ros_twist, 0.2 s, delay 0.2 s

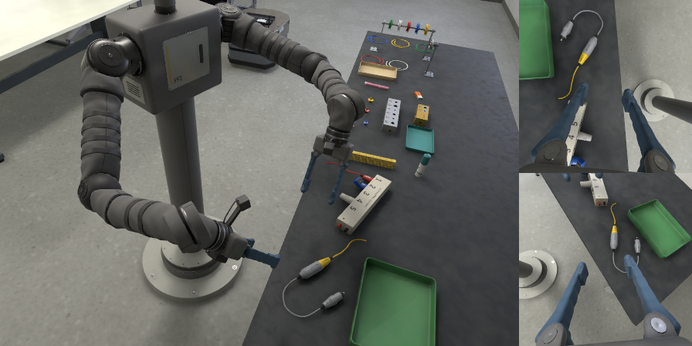R 652 -281 151, 26 62 -74, 96 -10 26, 75. L 650 -18 159, 8 -38 -92, -99 -10 -4, 70. Camera 954 -698 872, -45 59 -67, 77 64 5

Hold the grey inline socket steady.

right_twist: {linear: {x: 0.106, y: 0.112, z: -0.079}, angular: {x: -0.22, y: 0.49, z: -0.34}}
right_gripper: {position: 0.063}
left_twist: {linear: {x: 0.025, y: -0.043, z: -0.116}, angular: {x: 0.00, y: 0.03, z: -0.01}}
left_gripper: {position: 0.060}
